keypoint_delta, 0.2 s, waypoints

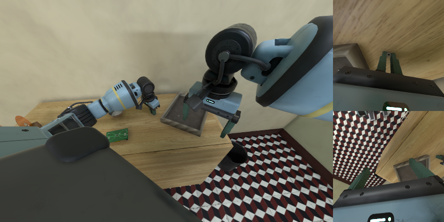R 114 267 217, 0 100 0, -84 0 55, 110. L -84 499 499, 9 99 9, -71 0 71, 12. Camera 1313, 0 70 72, 100 0 0

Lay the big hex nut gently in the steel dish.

L500499500508500492491500509
